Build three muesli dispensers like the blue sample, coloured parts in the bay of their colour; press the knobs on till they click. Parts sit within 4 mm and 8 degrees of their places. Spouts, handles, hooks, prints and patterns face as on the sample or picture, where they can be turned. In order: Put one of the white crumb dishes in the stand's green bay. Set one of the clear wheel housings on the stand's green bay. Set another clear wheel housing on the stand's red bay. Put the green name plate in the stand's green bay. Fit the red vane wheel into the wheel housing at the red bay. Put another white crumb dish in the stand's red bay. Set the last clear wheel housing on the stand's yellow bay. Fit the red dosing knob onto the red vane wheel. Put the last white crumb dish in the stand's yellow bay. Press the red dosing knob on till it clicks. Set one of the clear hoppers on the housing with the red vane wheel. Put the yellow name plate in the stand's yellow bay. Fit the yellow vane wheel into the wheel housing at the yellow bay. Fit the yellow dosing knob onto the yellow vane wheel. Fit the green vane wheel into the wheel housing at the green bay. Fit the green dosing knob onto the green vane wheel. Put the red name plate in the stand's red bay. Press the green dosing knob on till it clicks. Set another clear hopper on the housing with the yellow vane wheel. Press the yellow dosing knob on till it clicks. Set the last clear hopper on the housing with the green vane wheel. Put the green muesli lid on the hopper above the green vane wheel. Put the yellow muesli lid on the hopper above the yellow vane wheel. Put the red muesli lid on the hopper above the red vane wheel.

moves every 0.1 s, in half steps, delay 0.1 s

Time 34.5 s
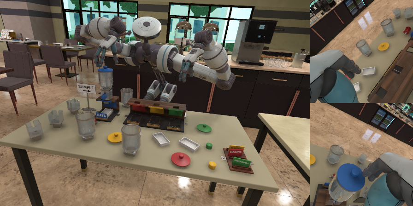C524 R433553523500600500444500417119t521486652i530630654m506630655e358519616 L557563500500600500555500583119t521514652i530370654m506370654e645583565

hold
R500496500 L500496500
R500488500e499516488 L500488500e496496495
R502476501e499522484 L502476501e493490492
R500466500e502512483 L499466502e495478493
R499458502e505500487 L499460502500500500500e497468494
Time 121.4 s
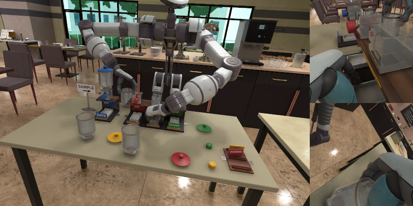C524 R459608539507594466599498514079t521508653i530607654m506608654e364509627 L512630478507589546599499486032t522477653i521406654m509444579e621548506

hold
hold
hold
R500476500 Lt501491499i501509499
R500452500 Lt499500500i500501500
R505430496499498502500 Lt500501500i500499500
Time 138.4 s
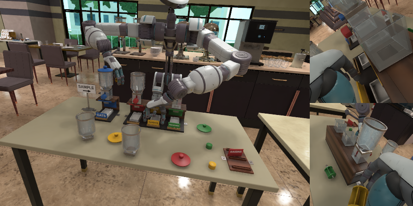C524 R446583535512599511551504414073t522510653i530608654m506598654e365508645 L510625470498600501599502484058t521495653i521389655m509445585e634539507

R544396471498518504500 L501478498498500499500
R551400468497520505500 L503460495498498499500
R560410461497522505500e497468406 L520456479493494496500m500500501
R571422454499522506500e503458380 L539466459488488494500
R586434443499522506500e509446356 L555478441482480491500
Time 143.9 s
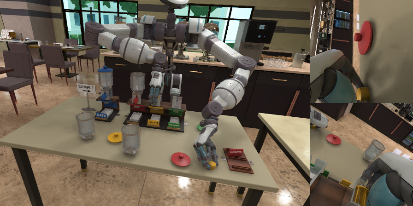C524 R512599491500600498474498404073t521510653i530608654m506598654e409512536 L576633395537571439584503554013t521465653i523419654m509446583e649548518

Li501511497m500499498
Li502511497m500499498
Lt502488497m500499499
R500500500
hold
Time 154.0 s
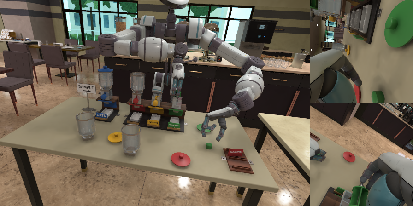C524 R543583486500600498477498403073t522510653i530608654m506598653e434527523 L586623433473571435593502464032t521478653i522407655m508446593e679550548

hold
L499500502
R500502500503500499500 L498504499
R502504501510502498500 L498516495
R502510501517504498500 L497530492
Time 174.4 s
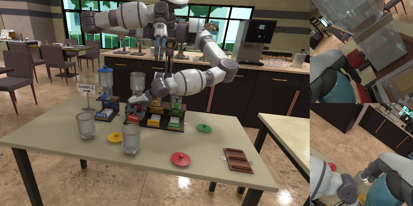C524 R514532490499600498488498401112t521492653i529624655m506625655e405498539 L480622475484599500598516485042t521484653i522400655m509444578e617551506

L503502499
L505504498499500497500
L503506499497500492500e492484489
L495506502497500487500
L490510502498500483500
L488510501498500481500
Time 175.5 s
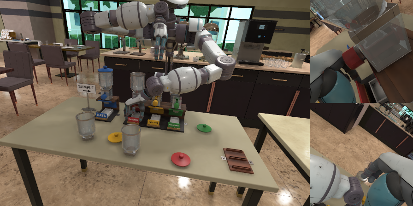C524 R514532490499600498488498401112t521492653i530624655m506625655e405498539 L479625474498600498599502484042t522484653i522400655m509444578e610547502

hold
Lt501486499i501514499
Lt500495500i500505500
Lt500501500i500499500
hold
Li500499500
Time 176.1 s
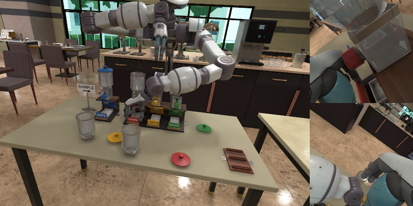C524 R514532490499600498488498401112t521492653i530624655m506625655e405498539 L479625475498600498599502484044t521485653i521398655m509444578e610547502

Lt500501500
Lt500503500i500498500
Lt500508500i500494500m500501504
L500498500t500510500i500491500m500502509
Lm500502509
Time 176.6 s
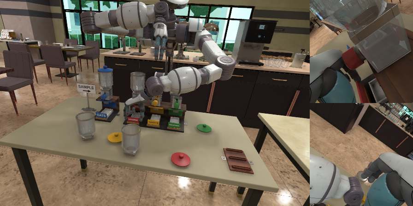C524 R514532490499600498488498401112t521492653i530624655m506625655e405498539 L479625475498600498599502484050t521489653i521395655m509444579e610547502

Lm500500508
L500496500t500501500m500500506
L500478500
L502454496498500499500e506470492
L504440475496502500500e507462490
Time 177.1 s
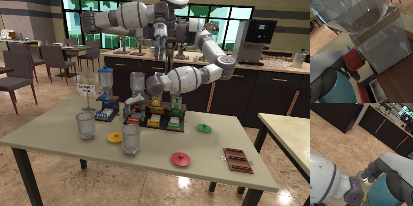C524 R514532490499600498488498401112t521492653i530624655m506625655e405498539 L479624475498600498599502484059t521497653i521388655m509446592e611546502

L508440450492502503500e506464489
L511446427489502503500
L513448410487502503500
L513448401486502502500
R500504500 L513452401483504502500e487474491
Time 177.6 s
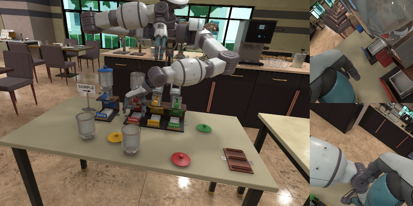C524 R514532490499600498488498401112t521492653i530624655m506625655e405498539 L481609460496599490598503482059t521497653i521388655m509446592e611538499

R499522502 L511452400483504502500e485474490
R499546502 L511450400483504502500e482476491
R498570499 L512456403483502502500e480482492
R499582497 L511452400483502502500e477480493
R500596500 L512462407485502503500e472484492
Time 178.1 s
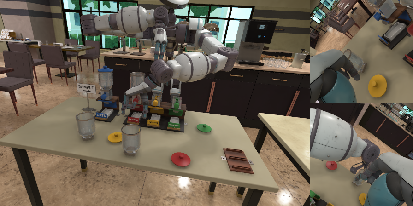C524 R514540490499600498488498401112t521492653i530624655m506625655e405502540 L484596434493597476598502479059t521497653i521388655m509446592e607532497

R499608502503502499500 L508478419487502503500
R499610502e496560507 L506504440490500502500
R499610502500500500500e498558508 L500528464494500499500
R500602500e498554508 L501530485
R500590500e500550509
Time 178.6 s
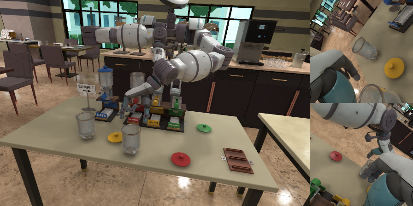C524 R514567490499600499488499401112t521492653i530624655m506625655e404517541 L486594415491594468597502477059t521497653i521388655m509446592e600532496

R501574503e500542509
R501558503e501532507
R499536502
hold
hold
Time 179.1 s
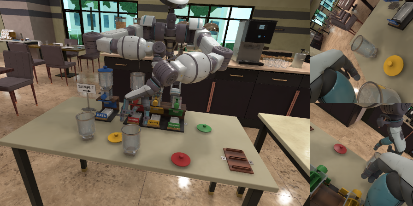C524 R514585490499600499488498401112t521492653i530624655m506625655e404527543 L486595415491594467597501478059t521497653i521388655m509446592e599533496

hold
hold
Lt500502500i501497500m500500505
Lt500507500i503491500m499498524
Lt500513499i506486499m497473550
Lt500514499i507487499m497433553
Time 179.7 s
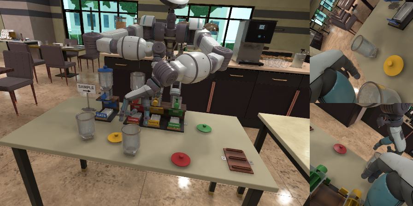C524 R514585490499600498488498401112t521492653i530624655m506625655e404527543 L486595415491594467597501478068t521502653i524381655m508446610e599532496

Lt500510499i505492499m499436534
Lm500454509
Li501499500m500480500
hold
hold
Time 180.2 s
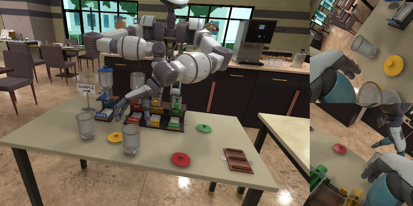C524 R514585490499600498488498401112t521492653i530624655m506625655e404527543 L486595415491594467597501478119t521513652i530370653m506372655e599532496

hold
R500510500500502500500 L498510499t500492502i500502501m500502500
R499522502500504500500 L496518498499500502500i500505501m500505500
R497528501500504500500 L496526498t500494501i500505501
R497526501 L497526496i500503500m500505500
R499528502500502500500 L497538496498498499500m500504500
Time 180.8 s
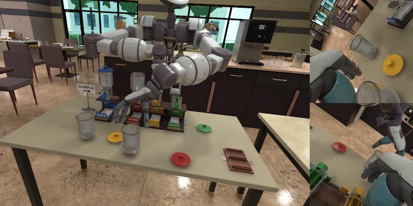C524 R514588490499600498486498401112t521492653i530624655m506625655e404529543 L486598414491594467597502478110t521506653i530378656m506374655e598534497

R499532502e502514501 L497548494t500498500i500498498m500505500
R500532500e502512501 L497548492t500495500i500500498m500507500
R500530500e501512503 L497538492t500492500i500501498m500509500
R500524500 L497522496t500490500i500502498m500510500
R500520500i500498500m500499500 Lt500489500i500504499m500510500
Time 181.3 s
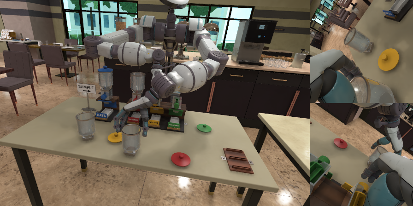C524 R513596490499600498485498401112t521492653i530624655m506625655e405533543 L485608413491594466598501478097t521501653i530383656m506384655e595540498

R500512500t500504500i500495500m500495500 Lt500496500i500507499m500505500
R500508500t500507500i500492500m500492500 Lt500501500i500510500m500501500
Rt500509500i500490500m500490500 Lt500497500i500499500m500501500
Rt500509500i500490500m500489500 Lt500489500i500500501m500503500
Rt500510500i501500500m500489500 Lt500482500i500505501m500506500
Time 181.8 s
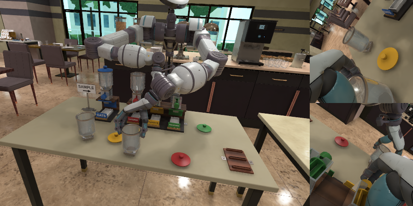C524 R513599490499600498485498401097t521499654i529615655m506617655e405535544 L485609413491594466598501478083t522495653i530391655m506391655e594540498

Rt500498500i500499500m499500500 Lt500483499i500508500m500507499
Rt500502500i500496500m500500499 Lt500483499i500509500m500510499
Rt500509501i500491501m500498500 Lm500511499
Rt501517501i500488501m500494500
Rt501517501i500488501m500494500
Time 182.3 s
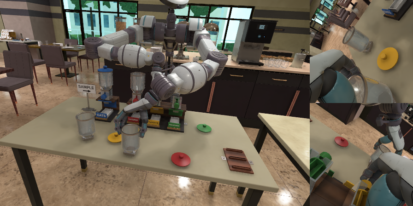C524 R513599490499600498485498401090t521502654i530612655m506613654e405535544 L485609413491594466598501478080t522490653i530391655m505391655e594540498

Ri500488500m500493499
Rt501520500i500485500m500492499
R502500496500498500500t502537497i499475499m500487499
R503500495500494500500t503552492i499466496m500482498
R503500495i499466496
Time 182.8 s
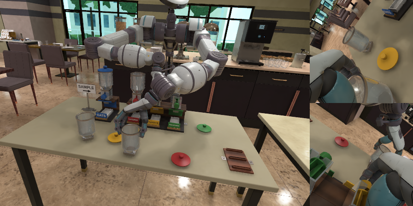C524 R513599490499600498486498401086t522504654i530611655m506611654e405535544 L485609413491594466598501478080t522491653i530391655m505391655e594540498

Rt503552491i500464496m500481498
hold
hold
hold
hold
hold
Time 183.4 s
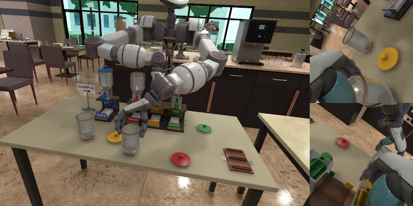C524 R514599489499600498488498401085t521505654i530610655m506611654e405534544 L485609413491594466598501478080t522491653i530391655m505391655e594540498

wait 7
Lt499483499m501510499
Rt502535497i499476499m500488499
Rt500508500i500494500m500497500
Rt500499500i500501500m500501500
R500500500501500498500
Rt500501500i500501500m500501500
Rt500501500i500501500m500501500
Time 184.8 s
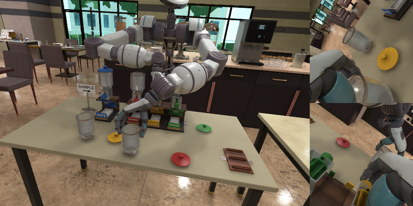C524 R514599489500600499488499401090t521502654i530612655m506612654e405534544 L485609413491594466598501478080t521491653i530391655m506391655e594540498

Rt500498500i500504500m500504500
Rt500493500i500509500m500510500
R500498500t500488500i500511500m500511500
Rt500493500i500507500
hold
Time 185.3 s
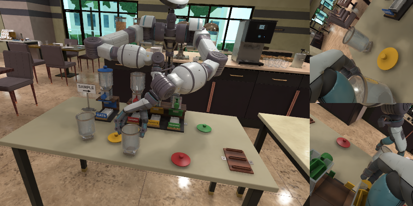C524 R514599489500600499488499401108t521494654i530622655m505621655e404534544 L485609413491594466598501478080t521491653i530391655m506391655e594540498

hold
R500492500
R500472500
R500448500e497470494
R500430500500498500500e495456493
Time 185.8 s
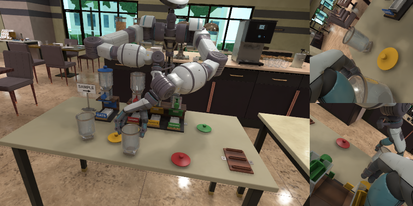C524 R514597489500600499488499401112t521492654i530624655m505624654e404533544 L485609413491594466598501478080t521491653i530391655m506391655e594540498

R500414500497494501500e491450495
R499400502497488501500e487444500
R499392502497480501500i500498500m500498500e481438506
R500388500495474502500i500499500m500499500e476434512
R493388496493468501500t501505501i500497501m500498500e467434526
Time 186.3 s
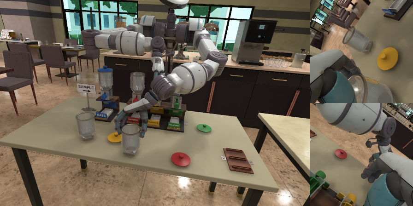C524 R514574489500600497496497400112t521492653i530623655m505624654e401520544 L485609413491594466598501478080t521491653i530391655m506391655e594541498

R475398487493462501500t501500500i500499500e452442545
R450410474492458503500t501500500e439454565
R425434461492458503500t500506501i500496500m500497500e433470582
R409458453492458503500t500500499i500501499m500499500e434484589 L498492499
R400478446494462503500t500502500i500499500m500499500e440494586 L500472500
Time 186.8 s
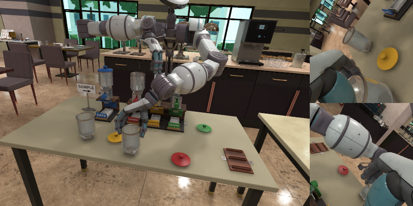C524 R505549485499599490530490405106t522495654i530620655m506622654e389507556 L485609413491594466598501478080t521491653i530391655m506391655e594541498

R398492445494464503500t500497499i500503500m500501500e452502576 L502450505500502500500
R399496443494466503500e462502566 L508428515503510499500
R400502446493468505500i500501500e470506554 L515426532506522497500
R400504446493468505500e478506543 L521420547507534495500e525460495
R400510446493466505500e483510532 L526420563507542495500e528462494
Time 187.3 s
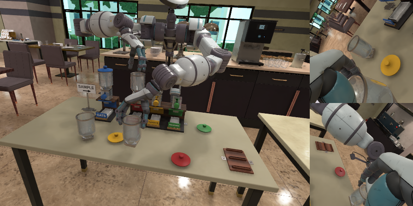C524 R480546471499599483559487420107t522495654i530622655m506621654e377506574 L486596416490594468596501471080t521491653i530391655m506391655e598534497

R400516446492466507500e489512521 L529422574507548495500e529466497
R403528448491466509500 L534432583509550496500e528474499
R409540451493464510500 L536440588509552496500e527480500
R412550452493464510500 L537446589508552497500e529482501
R418564458493464510500 L538452592508554497500e528486503
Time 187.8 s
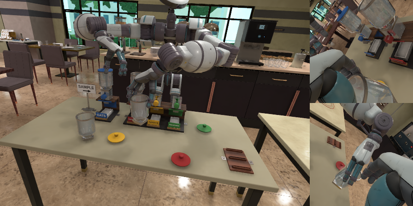C524 R454551457500597477581487443107t522495653i530622655m506622654e375510579 L493578436482596478576499435080t521491653i530391655m506391655e607527496

R425574459492466512500 L539456594505552498500e528490503
R432582462492466512500 L538458596504552500500e529492506
R438588468492468512500 L540460597505552503500e529494506
R441590470494470512500 L540460597505552503500t501483499i499508500e527494505
R446590470494472512500 L540464597503552504500e527496505
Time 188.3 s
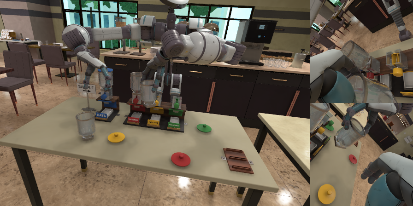C524 R435570446500595470596491472107t522494653i530622655m506622654e379520574 L503566460475596490540501408080t521491653i530391655m506391655e616524497

R454584472494474511500 L538464596502552505500e526496507
R462576478495480509500 L537468594502550505500e526498507
R477564484496488507500 L536474588502546505500e523500507
R490552488 L530488576502538505500e519506507
R497524494 L519508550502526505500e512512506
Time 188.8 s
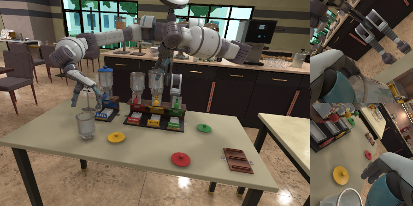C524 R424592440500594466600497492107t522494653i530622655m506622654e385529566 L512558485468595502497501400080t522491653i529391655m506391655e624523499

R500510500 L510528528503516504500
L503524511
hold
hold
hold
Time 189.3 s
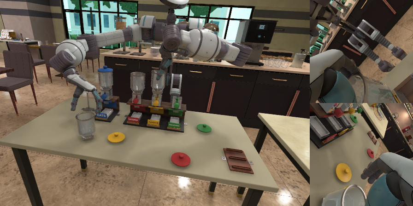C524 R424595439499594466600498492107t522494653i530622655m506622654e385530565 L515561492466594507484502401080t522491653i529391655m506391655e626526501

R501516498500498500500 L506506492506500505500
R501534494 L511512483514500512500
R500548491 L514518478518500514500
R499548488t500501500i500499500m500498500 L512516477516502513500
R497542492t500504500i500496500m500495500 L507514486512502508500
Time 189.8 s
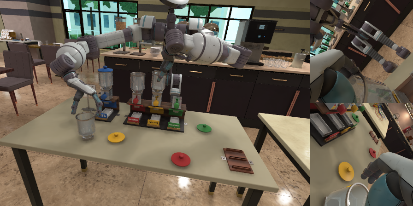C524 R424601438499594466600498493107t522494653i530622655m506622654e387533564 L516563490461591515483509402080t522491653i529391655m506391655e627530502

R500534496t500508500i500493500m500491500 L503514495506500505500
R501516498t500510500i500491500m500490500 L504508497
Rt500510500i500490500m500489500 L505504496
Rt500509500i500491500m500495500 L500502504494500495500
Rt500499500i500497500m500495500 L491504513488500489500
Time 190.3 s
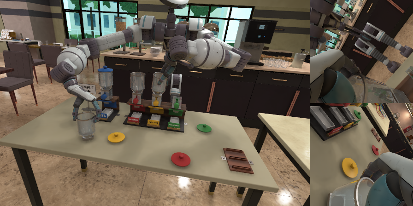C524 R424607437499594466600498493085t522505654i530611655m506609654e390537562 L518566488456588520482513402080t522491653i529391655m506391655e628534503

Rt499499500i500501500m500499500 L485504519484500487500e495476493
R497502501t500507500i500498500m500498500 L485504519485498490500
Rt500516500i500493500m500496500 L492500512490498493500
Rt501519500i500490500m500494500
Rm500493499
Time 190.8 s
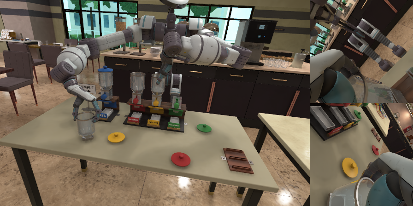C524 R423608437499594466600498493080t522507653i530608655m505608655e390537562 L515567491464593509484504401080t522491653i529391655m506391655e627530502

Rt501518499i499489499m501492499
hold
R500500500 Lt499482499
L499500502t499487500i500506500m501507499
L496502503496500500500t500496500i500502500m500503500
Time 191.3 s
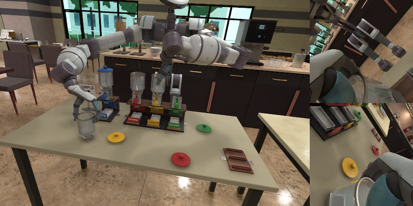C524 R424608437499594466600498493079t522508653i530607654m506608654e390537562 L515567491464593509484504401080t522491653i529391655m506391655e626530502

R500496500 L495504504494500499500t501500500i500499500m500499500
R500476500 Lt501500500
R504454497e491474500 Lt500501500i500499500m500499500
R522436491500502500500e493466496 Li500499500m500499500
R548432486500504500500e498470490 Lt500503500i500497500m500497500
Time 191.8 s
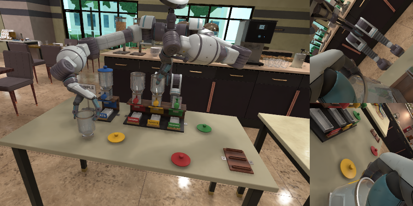C524 R424603437499594466600498493079t522508653i530607654m506608654e389534562 L515568492465593507484501401083t522493653i530390655m506389655e626530501

R574432479500506500500e507472481 Lt499509500i500493500m500494500
R587438475503510499500e514474473 L500500500t499511500i500490500m500491500
R596440471501510498500e519472467 Lt500510500i500490500m500492500
R601446471501510498500e523474465 L502496501t500505500i500495500
R601444469500510500500e526474462 L504476500
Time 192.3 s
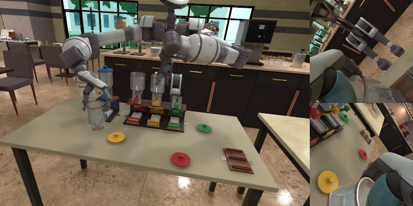C524 R442587432497594467599498486079t522508653i530607654m506608654e391527557 L515568492465593507484501401105t521504653i530378655m506380655e626529501

R601446471500512500500e530474459 L510454498i500502500
R601446471500512500500e533470458 L520432497501498498500
R601446471498510499500e536468456 L531422493501494498500
R600448473500510500500e542470454 L553422489505486496500
R600446473500510500500e544468453 L572426483508478493500t500498500m500501500
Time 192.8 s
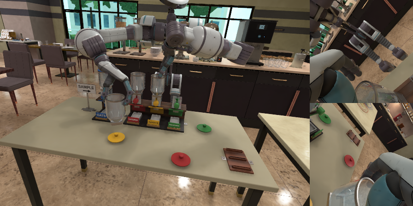C524 R468573424494594468597499476079t522508653i530607654m506608654e399519546 L518555491466594506486502401108t521506653i530379655m506379655e629523501

R603446475500510500500e548464455 L590438479509472491500t500495500i500503500m500505500
R605450480498512499500e547464457 L600454477509470491500t500492500i500507500m500508500
R607448494498512499500e541460465 L606466474509470491500t500490500i500509500m500510500
R605454514500512500500e534462473 L608482475510468489500t500490500i500509500m500511500
R599460535500514500500e522462484 L609498475508468488500t500489500i500509500m500511500
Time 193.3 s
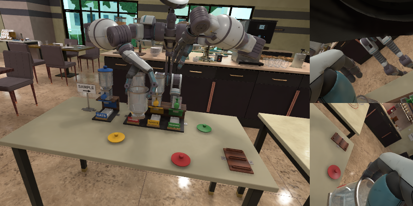C524 R494560418490595469594499467079t522508653i530607654m506608654e411510534 L542540485471595505510509401092t521498653i530386655m506386655e647515509

R592468557498514499500e507462495 L608508475507468490500t500489500i500509500m500511500
R581482578498512499500e496468503 L600534477508466488500t500490500i500509500m500511500
R570488590500512500500e493472505 L590556479508462488500t500491500i500510500m500511500
R560490598501512498500e488476510 L573578481506462488500t500491500i500510500m500511500
R555498603501510498500e488484510 L559594486506464489500t500491500i500511500m500505500
